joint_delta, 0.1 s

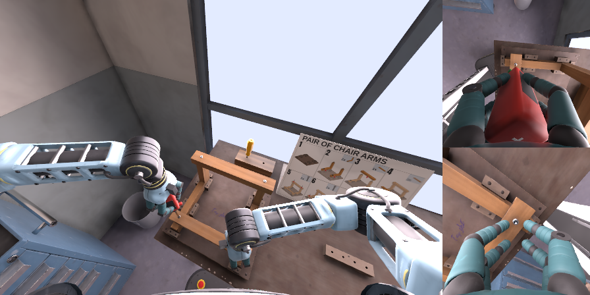R joints 50 30 -97 128 -131 91 90, 219 -47 98, -5 -1 -100, -98 -17 5, 21, tips 19 -18 131, 19 19 131, -19 17 131, -19 -18 131. L joints 91 57 -101 137 -98 83 60, 328 161 234, 2 0 -100, 94 -35 2, 17, tips 19 16 130, 19 -17 130, -19 -18 130, -19 18 130. Torso joints 810. Base. Head 0 49. Camera 130 1 707, 66 0 -75, 0 -100 0

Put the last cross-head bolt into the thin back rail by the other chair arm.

R508499512512517514504499t500500500i500500500m500501501r500500500 L495500496497493496498485t498470483i505543466m505543470r505457468 B500500500 E501500
